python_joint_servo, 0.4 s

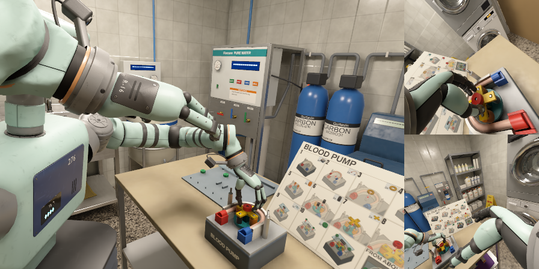R joints 79 98 -15 134 -102 78 -89, 374 -156 438, 22 80 -56, 96 -29 -4, 81, tips 13 -10 103, 18 89 104, 3 90 105. L joints 68 54 -44 105 90 -86 53, 549 127 139, 0 0 -100, -84 54 0, 31, tips 13 -17 105, 20 -61 106, 5 -61 105. Torso joints 227. Base. Camera 402 -474 516, 1 96 -28, 100 0 5
right.servo_j([1.386, 1.704, -0.253, 2.340, -1.772, 1.355, -1.557])
right.gripper.move(0.081)
right.move_thumb(0.013, -0.010, 0.103)
right.move_index(0.018, 0.089, 0.104)
right.move_middle(0.003, 0.090, 0.105)
left.servo_j([1.193, 0.947, -0.771, 1.841, 1.570, -1.509, 0.925])
left.gripper.move(0.031)
left.move_thumb(0.013, -0.017, 0.105)
left.move_index(0.020, -0.061, 0.106)
left.move_middle(0.005, -0.061, 0.105)
torso.move(0.227)
base.move(0.000, 0.000, 0.000)

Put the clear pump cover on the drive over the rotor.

right.servo_j([1.391, 1.702, -0.256, 2.341, -1.775, 1.359, -1.556])
left.servo_j([1.218, 1.056, -0.707, 1.890, 1.625, -1.513, 0.970])
left.gripper.move(0.028)
left.move_thumb(0.013, -0.019, 0.105)
left.move_index(0.020, -0.060, 0.106)
left.move_middle(0.005, -0.060, 0.105)
